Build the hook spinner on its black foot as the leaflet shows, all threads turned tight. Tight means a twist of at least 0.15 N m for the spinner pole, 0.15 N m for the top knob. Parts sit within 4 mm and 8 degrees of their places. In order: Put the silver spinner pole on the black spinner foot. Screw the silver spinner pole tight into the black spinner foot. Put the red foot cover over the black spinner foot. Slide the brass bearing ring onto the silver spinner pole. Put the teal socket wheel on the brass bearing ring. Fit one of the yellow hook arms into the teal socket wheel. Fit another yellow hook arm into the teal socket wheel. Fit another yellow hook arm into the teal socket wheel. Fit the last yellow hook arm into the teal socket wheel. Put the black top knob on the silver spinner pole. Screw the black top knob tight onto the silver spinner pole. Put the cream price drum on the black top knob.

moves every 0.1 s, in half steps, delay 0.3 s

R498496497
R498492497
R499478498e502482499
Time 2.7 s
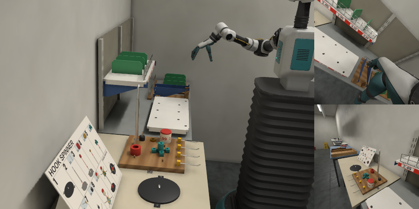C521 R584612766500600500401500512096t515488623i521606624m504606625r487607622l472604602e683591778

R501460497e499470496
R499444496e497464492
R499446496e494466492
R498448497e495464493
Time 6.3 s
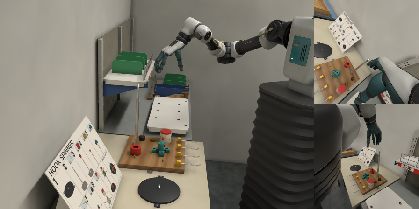C521 R523594610500600500410500457096t515488623i521606624m504606625r487607622l472604602e602582673

B526540546
B521532537
B514521525
B507510512
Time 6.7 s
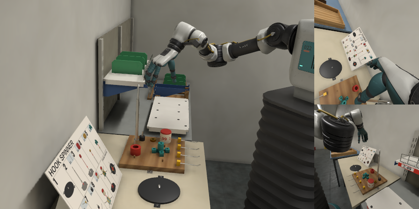C521 R515594560500600500418500443096t515488623i521606624m504606625r487607622l472604602e583579637

hold
hold
hold
hold
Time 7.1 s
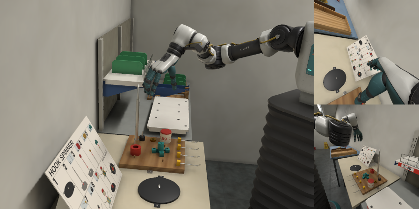C521 R515594540500600501422500437096t515488623i521606624m504606625r487607622l472604602e576578619

hold
R502496489
hold
hold
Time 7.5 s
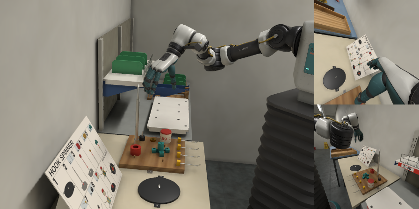C521 R515594543500600500422500438096t515488623i521606624m504606625r487607622l472604602e576579618

hold
hold
hold
Rr500497501
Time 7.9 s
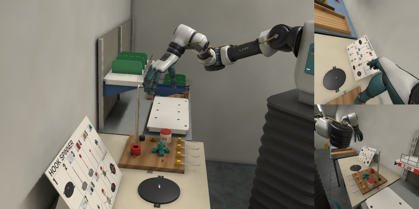C521 R515594542500600500422500438096t515488623i521606624m504606625r487607622l472604602e576579618

Ri501500500m501500500r500476499l501488505
Ri502500500m502500500r501442481l504457504
Ri502500500r502440455l507437481
Rr503462450l506450456
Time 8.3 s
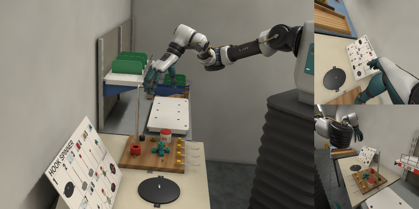C521 R515594543500600500422500438096t515488623i521606624m504606625r487605622l472604602e576579618

Rr501489464l503478459
Rr501499486l500498478
Rr500500495l500501491
R501502502500504500500t500508501i501489501m500492500r500500498
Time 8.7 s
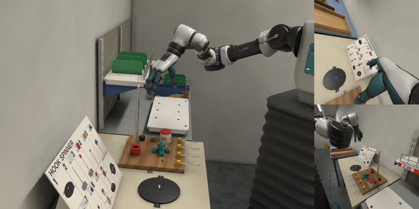C521 R515594543500600500422500438096t515488623i523606624m506606625r490540576l479538575e576579618

R501516516503516501500t500512501i501485501m500488500
R502536535508532502500t500513501i500487500m500488500
R503556557511550502500t500512500i500489500m500488500
R501570572513562501500t500513500i500488500m500488500
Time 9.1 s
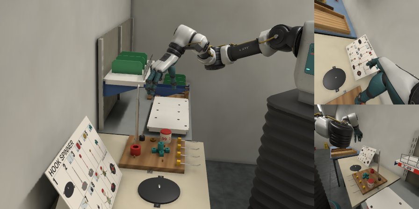C521 R515595543500600500420500440093t515492624i524599626m506602625r490540567l478539561e576578619

R502576581512564504500t500513500i500487500m500488500
R503578585509566503500t500512500i500488500m500488500e524478532
R502578588506564505500t500511500i500488500m500488500e518466529
R504578590502564506500t500509500i500495500m500488500e516478523
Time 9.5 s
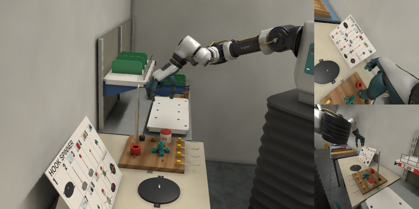C521 R515608557501600508403503474061t515508624i524582625m506586625r490540566l478539560e581574627

R502576591500562507500t500508500i500495500m501495500e515480519
R501574594498558508500t500503500m501495500e511478516
R497574592494554509500t500503500e505468514
R491570593489550512500t500504499i500497499m500496499r500501499l501500499e508482512
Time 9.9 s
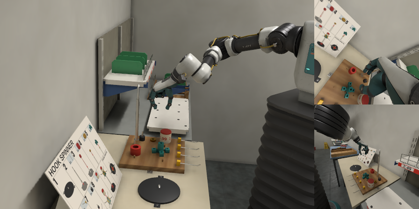C521 R516626577502599510402499522035t515521624i524571625m506571625r490540566l478539560e585569633

R481562586485542513500t500501500i500499500m500499500e497470507
R471554581482532512500i500501500e505486507
R457546571477516513500t500499500e503492505
R442540564473502517500i500501500r500500501e523526509
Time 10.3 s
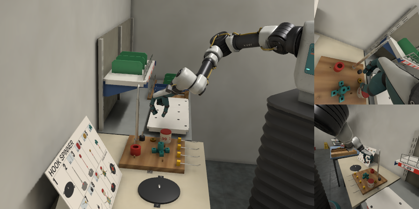C521 R514642597497600504418495557026t515526624i524567625m507568625r490540566l479539560e587564636

R439528549471494518500
R449520535473490517500
R468508517482490512500
R488500504
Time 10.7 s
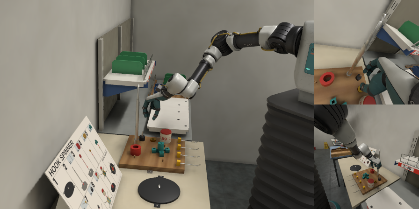C521 R503652612487598487424498565028t515525624i524569625m507568625r490540566l479539559e589563637

R499494496498498504500
R501494494
R502496496500500500500
hold
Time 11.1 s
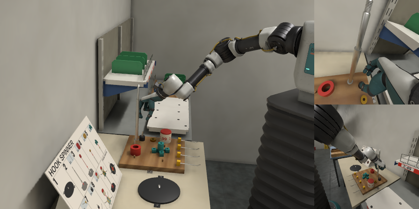C521 R497655615481595475421500561028t515525624i524569625m507568625r490540566l479539559e593571638

hold
R495496493
R489498484
R481500472
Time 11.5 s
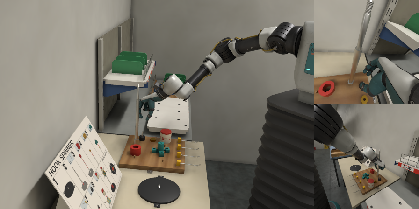C521 R497655615481595475421500561028t515525624i524569625m507568625r490540566l479539559e594571638

R476500465
R475500464
R480500468
R488498479
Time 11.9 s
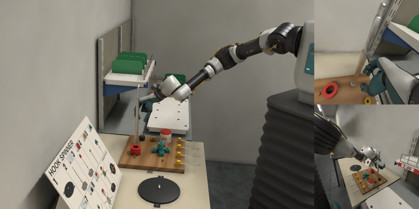C521 R494655611481595475421500561028t515525624i524569625m507568625r490540566l479539559e595579635

R496496491
hold
hold
hold
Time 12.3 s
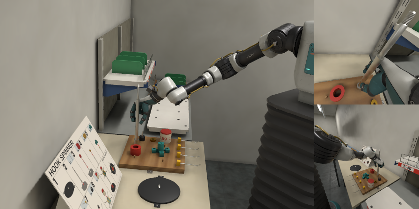C521 R490656606481595475421500561028t515525624i524569625m507568625r490540566l479539559e595590627

hold
R501494497
hold
R503494498
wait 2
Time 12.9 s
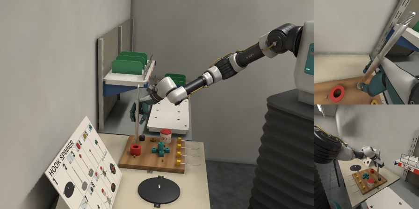C521 R490656606481595475421500561028t515525624i524569625m507568625r490540566l479539559e595590627

hold
R500498500t500504500i500495500m500495500
R500500500
R500500500t500504500i500495500m500494500
Rt500503500i500495500m500494500
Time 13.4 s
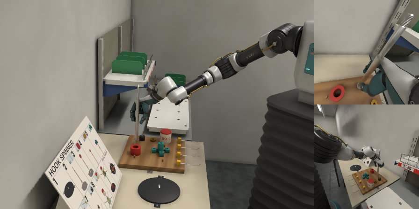C521 R490655606481595475421500561028t515525624i524569625m507568625r490540566l479539559e595589627

Rt500503500i500495500m500494500
Rt500503500i500495500m500494500
Rt500503500i500495500m500500499
Rt500499500i500495500
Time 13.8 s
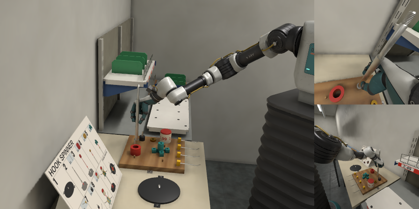C521 R490656606481595475421500561017t515529624i524563625m507561626r490540566l479539559e595590627

Ri500495500
Rt500503499i499498499m499497499
Rt500508498i499497498m499495499r500500498l500501498
R502494499i499499498r500500497l500500497
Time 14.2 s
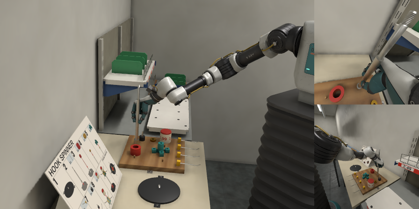C521 R490656606481595475421500561012t515531624i524557626m507559625r490540566l479539559e595590627

R502476499i499497499
R501456494500496500500t501508498m500496498r500500497l501500497
R500442471503476498500t502509498i499496499m500495498r500500497
R500440444507456495500t502510497i499496498m500494497l501501498
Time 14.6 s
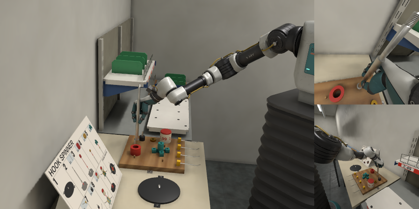C521 R490656606481595475421500561009t515532624i524555625m506558625r490540565l479539558e595590627

R503446423505440497500t501511497i499495498m500493497r500500497l500500498
R506460413503432498500t500512496m500492496l500500498
R510474416502434499500r500501497l500500498
R514482418500440500500r500501497l500501498
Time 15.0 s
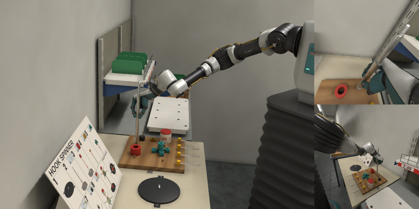C521 R490646601486596475412500547008t516533624i523555625m506558625r490540561l479539555e591578632

R519490421498446501500
R521494425498448501500
R523498428500448500500i499497499r499501499l500501499
R527500426501444502500
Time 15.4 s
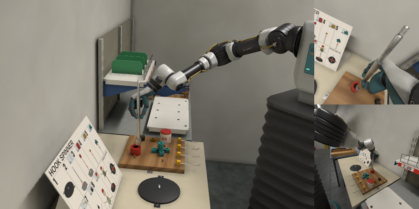C521 R492641582500596473400501501008t516533624i523554624m507558625r490541558l479540552e587576631

R527504423501442502500
R529506419500438500500t499512497r500501499l500501500
R533508417500434500500
R534508416500430500500
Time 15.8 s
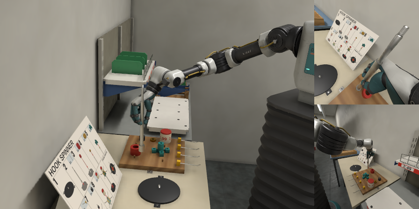C521 R497641567510596474407500463008t516533624i523554625m507558625r490542556l478541551e586585625

R538508413500428500500
R538508413501428502500
R537508416501428502500
R539508420500428500500
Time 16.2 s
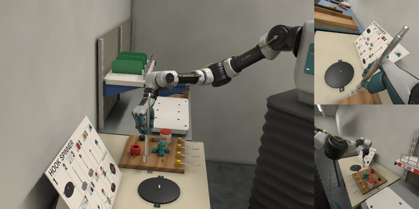C521 R503644550522596482435500424008t515533624i523554625m507558625r490543556l478542551e582596608

R540506421500428500500
R536508429500434500500
R528514449498452501500
R520522472500472500500t499512496i500498499m499491496
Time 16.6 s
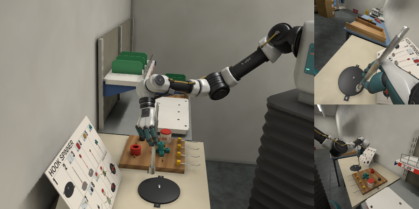C521 R511647532528596496483500401008t515533624i523554625m507558625r490543556l478542551e575602583

R510516490501488502500
hold
hold
hold
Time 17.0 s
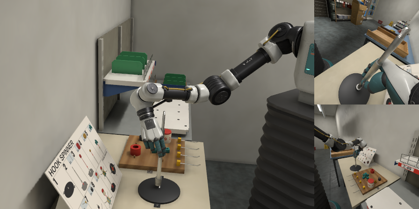C521 R517651520528596505520500402008t515533624i523554625m506558625r490543556l478542551e572599564

hold
R505504504501500497500
R507506507498500494500
R506510508
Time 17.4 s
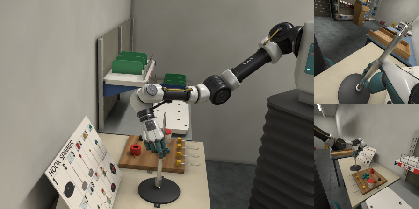C521 R517651520527596506522500402007t516534624i523555624m506558625r490543556l478542551e571598562

R503494501501500502500t497511496m500490495
R503494501501502502500
hold
hold
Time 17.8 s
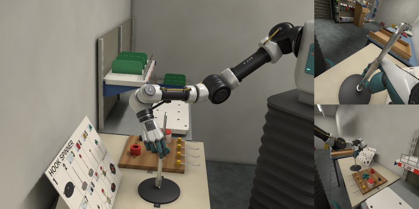C521 R517651520529596505522498403007t516534624i523554624m506558625r490543556l478542551e570597562

R504496499500500500500
hold
R504496502
R505494504501500497500
